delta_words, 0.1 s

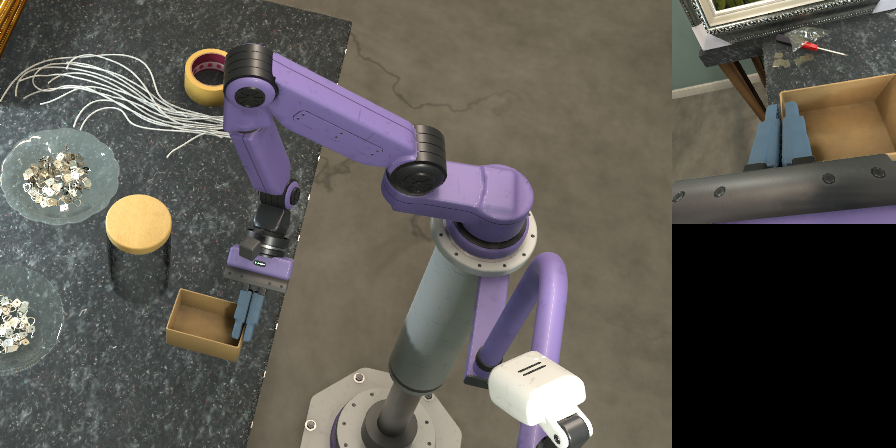R 67 1515 755, -18 58 -79, -98 -1 21, 6. Camera 1659, 12 84 53, 99 -14 0

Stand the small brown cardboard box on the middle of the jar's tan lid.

R left 3 up 18 away 2 tipnear 1 cw 1 close 3
